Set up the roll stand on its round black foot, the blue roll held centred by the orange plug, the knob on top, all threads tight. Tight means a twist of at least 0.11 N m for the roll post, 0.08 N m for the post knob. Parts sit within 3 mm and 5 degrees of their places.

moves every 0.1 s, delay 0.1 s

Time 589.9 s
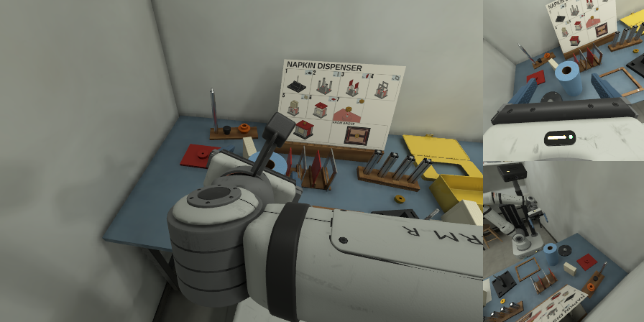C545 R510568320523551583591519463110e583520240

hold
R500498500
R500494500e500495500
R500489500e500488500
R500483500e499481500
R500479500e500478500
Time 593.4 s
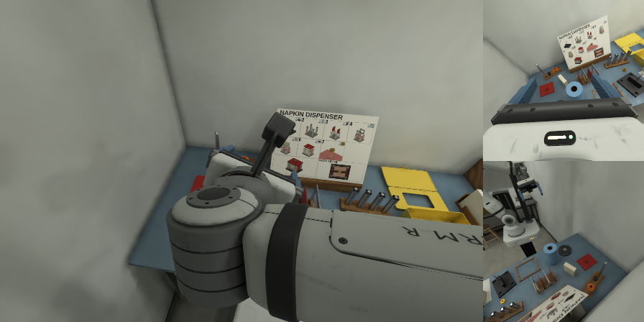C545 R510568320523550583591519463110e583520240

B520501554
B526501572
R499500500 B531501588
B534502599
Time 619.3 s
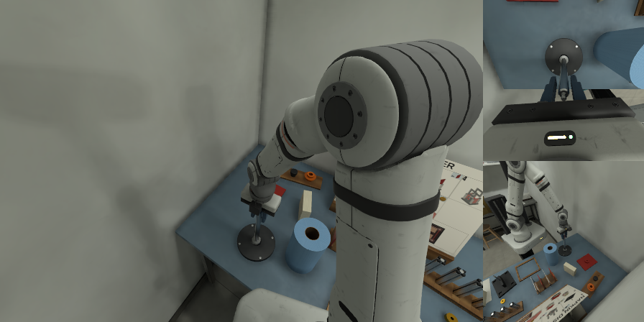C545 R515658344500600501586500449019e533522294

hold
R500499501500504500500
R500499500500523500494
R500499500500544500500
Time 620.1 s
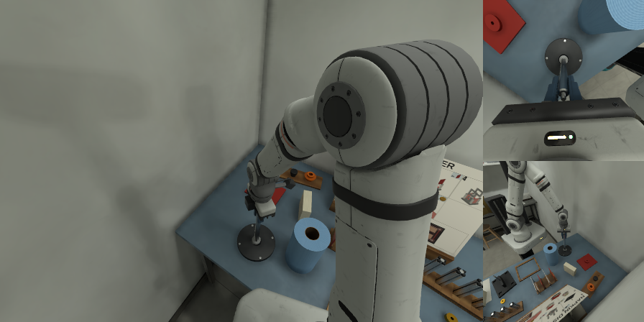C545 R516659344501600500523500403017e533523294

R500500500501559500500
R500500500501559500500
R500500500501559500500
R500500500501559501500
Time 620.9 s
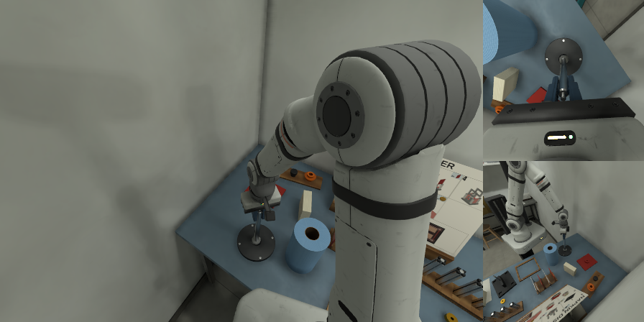C545 R516659344500600499400500495017e532523295

R500500500501560500500
R500500500501560500500
R500500500500559500500
R500500500500559500500
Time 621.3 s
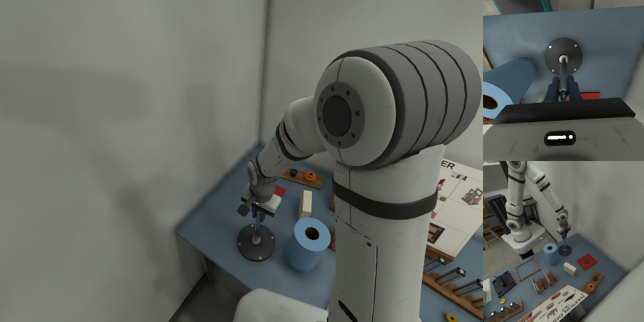C545 R516659344500600499429500570017e533523295

R499500500500559500500
R499500500501559500500
R499500500501559500500
R499500500501559500500
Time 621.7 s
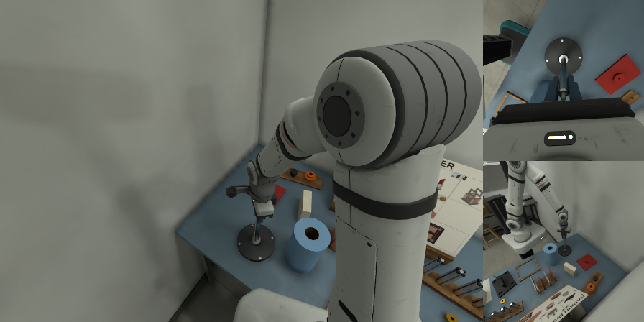C545 R515659344500600500493500600017e532523295

R499500500500559500500
R499500500500557500500
R500500500501547500500
R500500501501535500500
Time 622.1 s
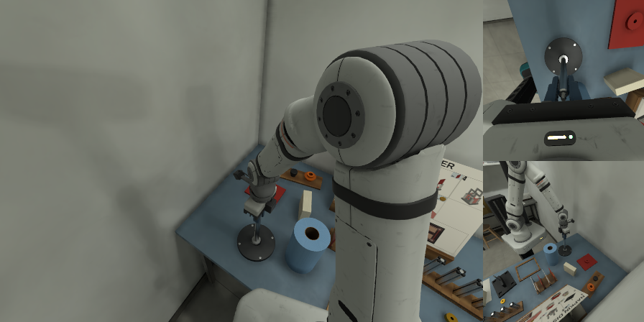C545 R516659344500600500571500570017e533523295

R499500501500523500500
R499500501501514500510
R500500500501506500500
hold
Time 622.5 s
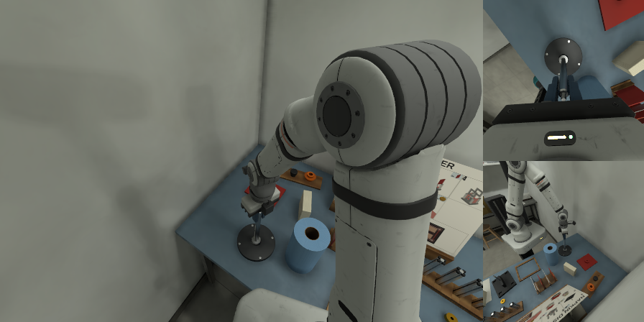C545 R515659344500600500586500552027e533523294

R500499500500500500500
hold
hold
hold
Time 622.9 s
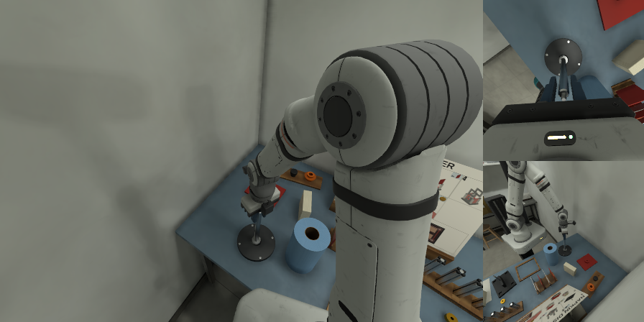C545 R515659344500600500586500551027e533523294

R500500500500478500500
R500500500500455500500
R500500500500443500500
R501500500500443500500
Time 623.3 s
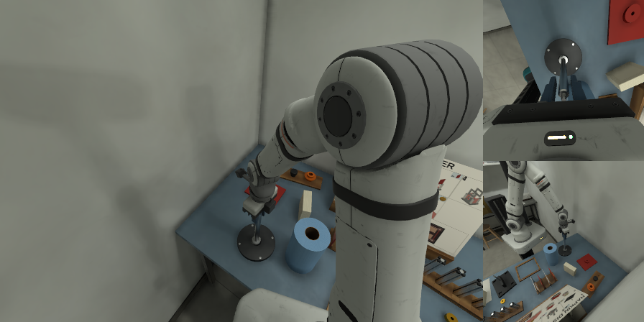C545 R515659344500600500551500586027e533523294

R500500499500443500500
R500500499499443500500
R500500500500442499500
R500500500500442499500
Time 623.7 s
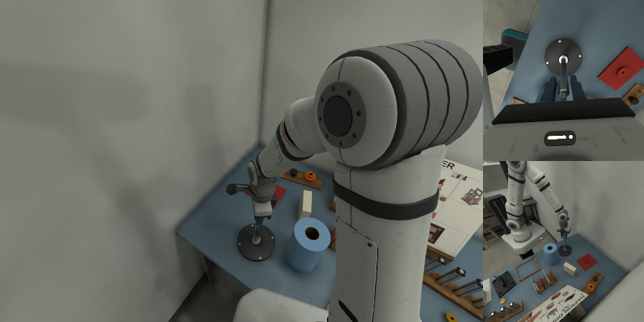C545 R516659344500600500474500597027e533523295

R500500500500443500500
R500500500499443500500
R500500500500443500500
R500500500500442500500
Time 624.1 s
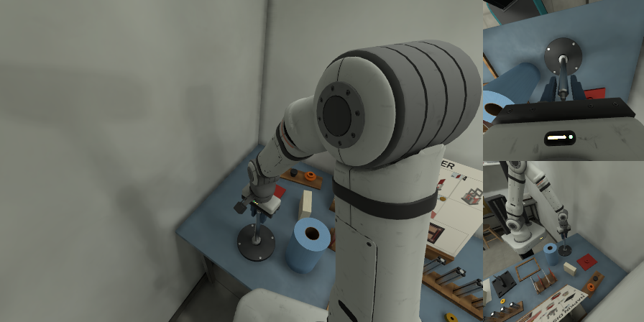C545 R515659344500600500413500549027e532523295

R500499500500443500500
R501499500500443499500
R500500500500443499500
R500500500500442500500
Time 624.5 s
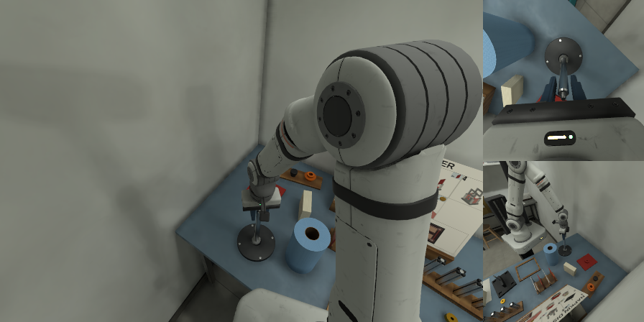C545 R516659344500600500402500481027e533523294

R500500500500442500500
R500500500500443500500
R500500500500443499500
R500500500500443499500
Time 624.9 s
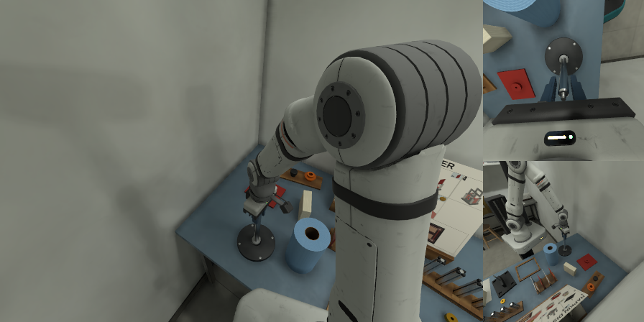C545 R515659344500600500445500417027e533523295

R500500500500442500500
R500500500500442500500
R500499500500443500500
R500499500500443499500
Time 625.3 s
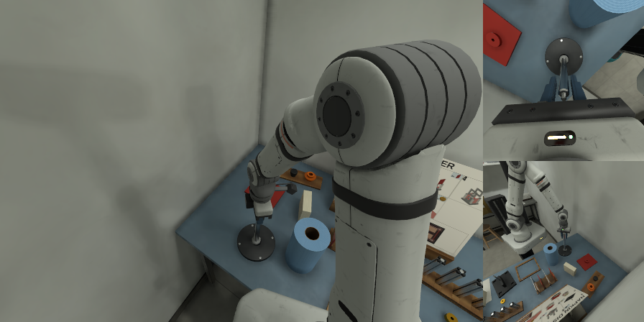C545 R515659344500600500531500405027e533523294

R500500500500443500500
R500500500500446500500
R500500500500465500500
R500500500500485500500
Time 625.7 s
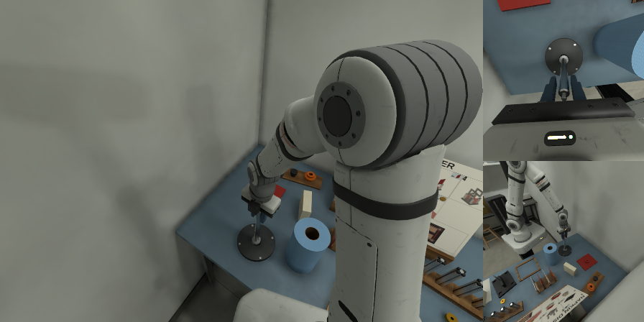C545 R515659344500600500583500444027e533523294

hold
R500500500500500500484
hold
hold
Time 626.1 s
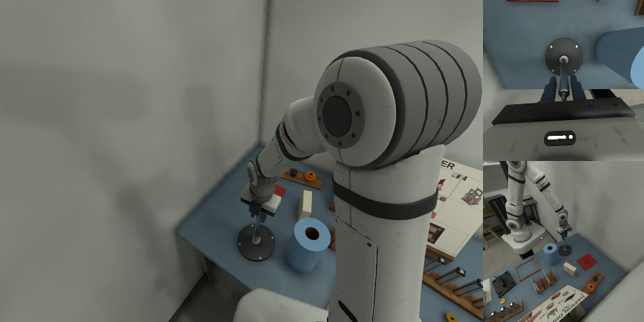C545 R515659344500600500586500449025e533523295

hold
hold
hold
R500499500500504500500
R500500500500523500500
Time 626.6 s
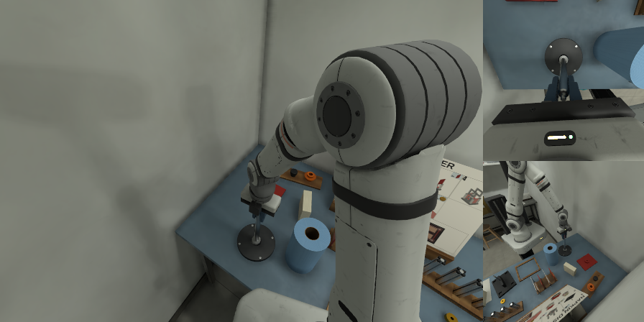C545 R516659344500600500585500448017e532523294

R500500500500544500500
R500500500500556500500
R500500500500558500500
R500500500501559500500
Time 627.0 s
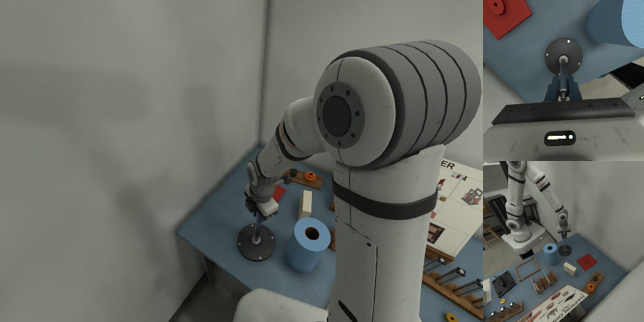C545 R516659344500600500542500409017e532523295

R500500500501559500500
R500500500500559500500
R500500500500559500500
R500500500501559500500
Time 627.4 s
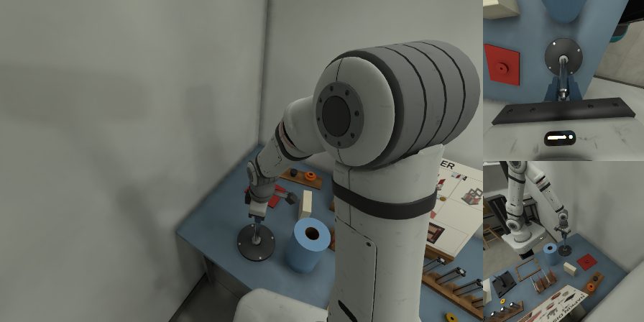C545 R516659344501600500462500407017e532523295

R500500500501559500500
R500500501501559500500
R500500500501559500500
R500500500501559500500
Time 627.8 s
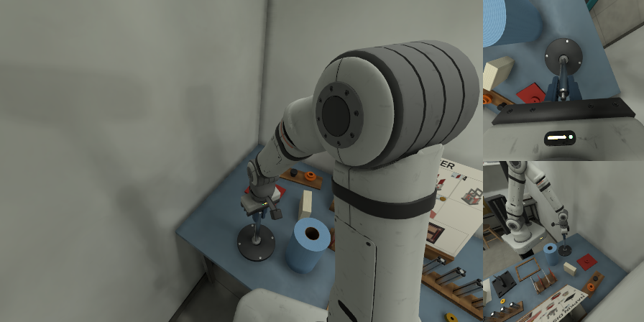C545 R516659344500600499406500465017e532523295

R500500500501559500500
R500500501501559500500
R500500501501559500500
R500500500500558500500
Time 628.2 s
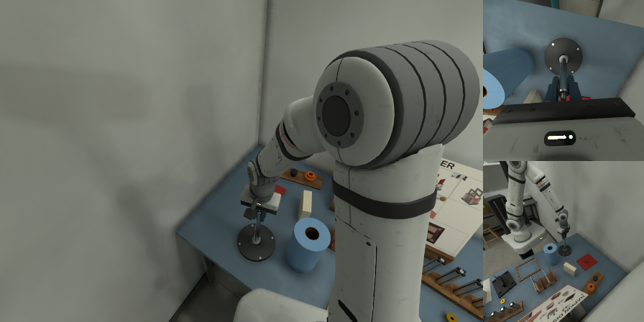C545 R516659344500600499410500545017e533523295

R500500500500558500500
R500500500500559500500
R500500500500559500500
R500500500501559500500
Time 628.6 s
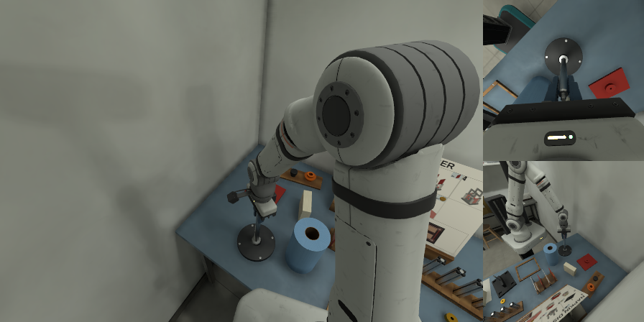C545 R516659344500600499481501598017e533523295

R500500500501559500500
R500500500500559500500
R500500500500557500500
R500500500501547500500
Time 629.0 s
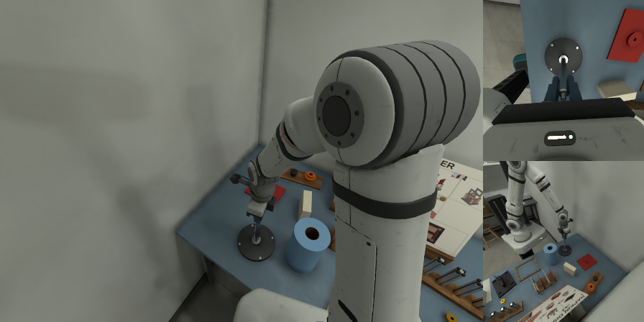C545 R516659344500600500550500586017e533523295

R500500500501534500500
R500500501500522500500
R500500500500514500510
R500500500501507500500
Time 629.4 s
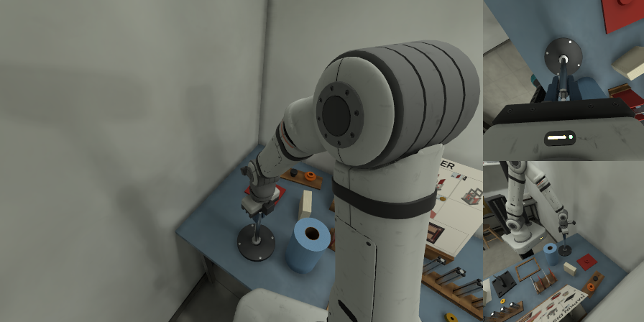C545 R516659344500600500583500556017e533523295

hold
hold
hold
hold
R500499500500478500500
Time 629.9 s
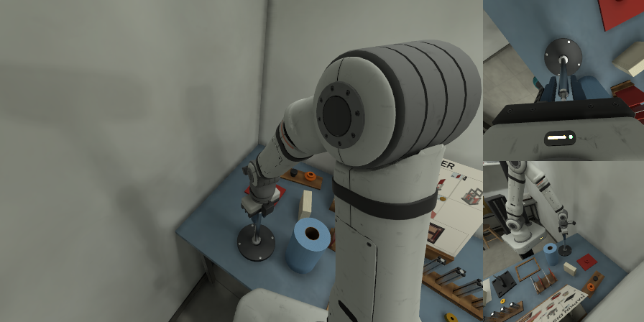C545 R516659344500600501585500553027e533523295

R500499500500456500500
R500500500500444500500
R500500500499444500500
R500500500499443500500
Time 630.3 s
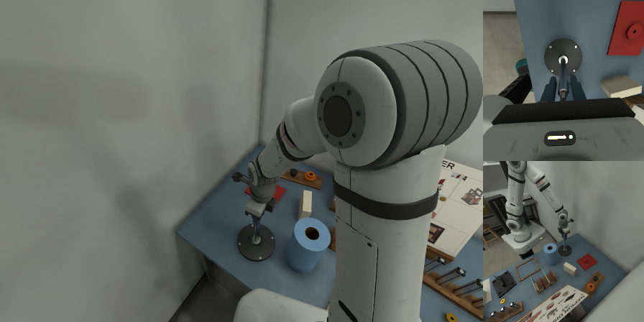C545 R516659344499600500542500591027e533523295

R500500500500443500500
R500500500500443500500
R500500500500443499500
R500500500500443499500
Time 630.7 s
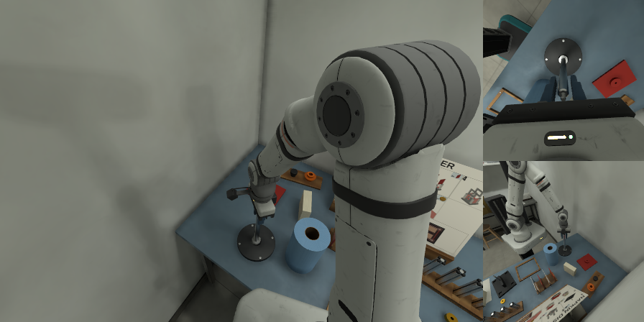C545 R516659344500600500455500589027e533523295

R500500499500444500500
R500500499500444500500
R500500500500443500500
R500500500500443500500
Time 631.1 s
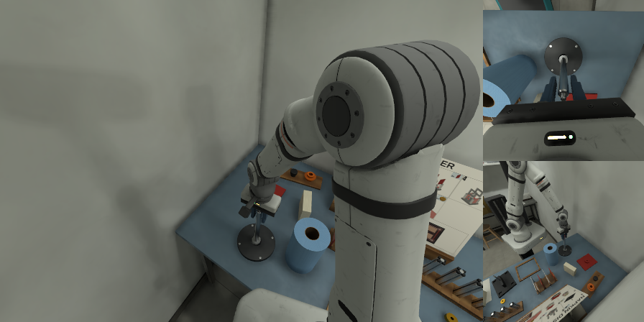C545 R515659344500600500409500541027e532523295

R500499500500443500500
R500499500500443499500
R500500500500443499500
R500500500500444499500
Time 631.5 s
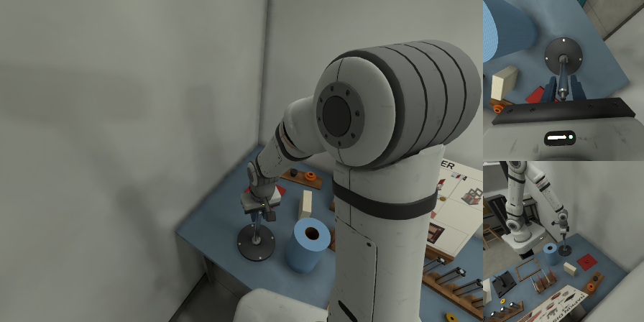C545 R515659344500600500407500463027e532523295

R501500500499444500500
R500500500499443500500
R500500500500443500500
R500500500500443500500
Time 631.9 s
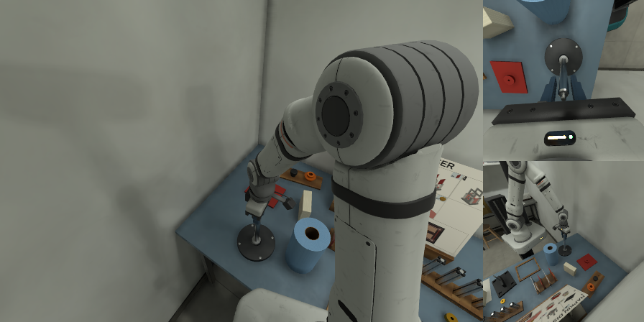C545 R516659344500600500470500405027e532523295

R500499500500443500500
R500500500500443500500
R500500500500444500500
R500500500500444500500
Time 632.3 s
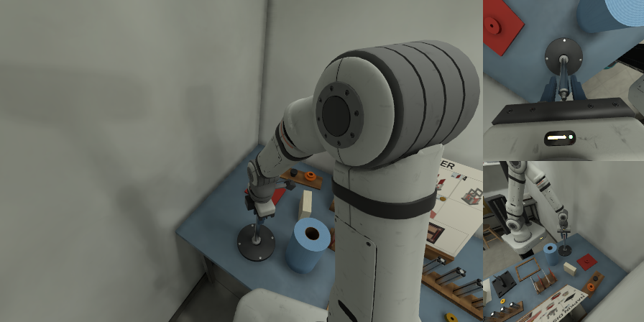C545 R516659344500600500538500408027e532523295

R500499500500447500500
R500500500501465500500
R500500500501485500500
hold
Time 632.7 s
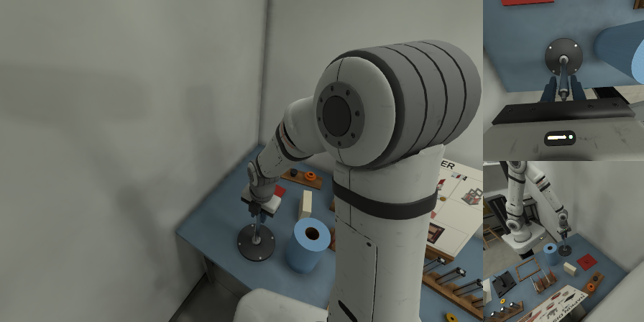C545 R516659344500600501584500445027e533523295

R500500500500500500484
hold
hold
hold
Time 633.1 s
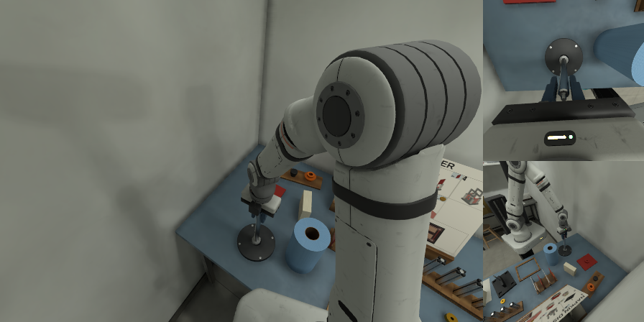C545 R516659344500600501584500446020e532523295

hold
hold
R500499500500504500500
R500499500500523500500
R500500500500544500500
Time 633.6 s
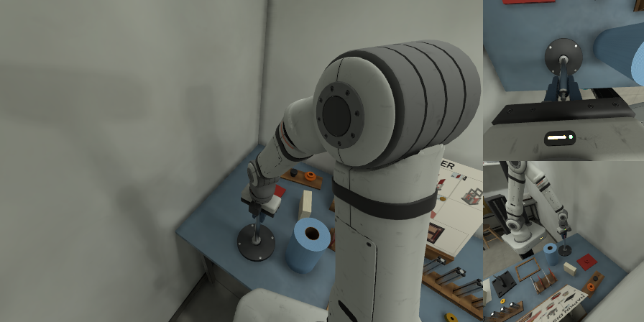C545 R516659344500600500583500444017e532523295

R500500500500556500500
R500500500500558500500
R500500500500558500500
R500500500500558501500
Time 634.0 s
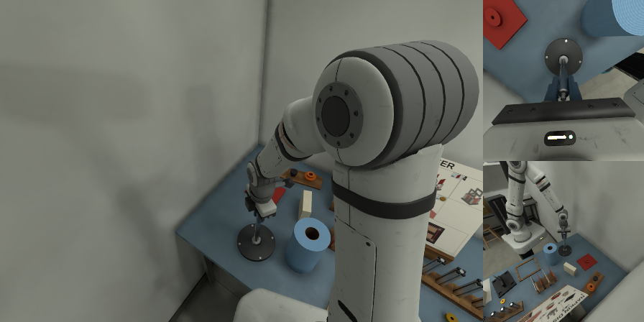C545 R516659344501600500529500404017e532523295

R500500500501558501500
R500500500501559500500
R500500500500559500500
R500500500500558500500
